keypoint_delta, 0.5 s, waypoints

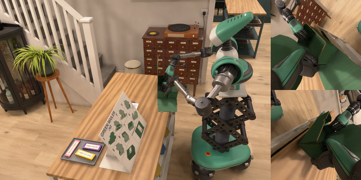R 211 1050 1729, -45 88 13, -13 8 -99, 20, tips 17 31 124, 21 67 126, 4 66 125, -13 65 121, -28 65 109. L 172 1033 1491, -39 92 0, -14 -6 -99, 0, tips 15 -39 124, 20 -50 124, 5 -51 125, -12 -52 120, -27 -53 108. Base. Camera 1884, -4 55 84, 100 6 0

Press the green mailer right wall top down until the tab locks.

R499500500501500506499501496t498497500i499500500m500503500r500500500l500502500 L498504499502501500501501500t508470486i500515492m500512493r500502499l500501500 B500500500
